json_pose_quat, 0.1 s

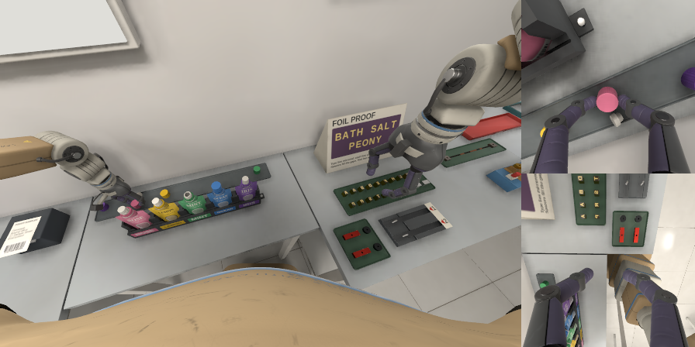R 308 -277 300, 0 0 -100, -96 -26 0, 41, tips 0 -29 146, 0 28 147. L 379 487 28, 0 0 -100, 10 99 0, 26, tips 0 21 146, 0 -22 147. Base. Head 0 55. Camera 89 1 643, 57 0 -82, 0 -100 0
{"right": {"position": [0.308, -0.277, 0.300], "rotation": [0.003, 0.795, -0.606, 0.000], "gripper": 0.041, "thumb": [0.000, -0.029, 0.146], "index": [0.000, 0.028, 0.147]}, "left": {"position": [0.379, 0.487, 0.028], "rotation": [0.002, 0.051, 0.999, 0.002], "gripper": 0.026, "thumb": [0.000, 0.021, 0.146], "index": [0.000, -0.022, 0.147]}, "base": [0.000, 0.000, 0.000], "head": [0.001, 0.959]}

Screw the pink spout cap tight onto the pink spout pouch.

{"right": {"index": [0.000, 0.029, 0.147]}, "left": {"position": [0.378, 0.487, 0.036], "rotation": [0.002, 0.036, 0.999, 0.001], "gripper": 0.010, "thumb": [0.000, 0.015, 0.144], "index": [0.000, -0.013, 0.143]}, "head": [0.002, 0.959]}
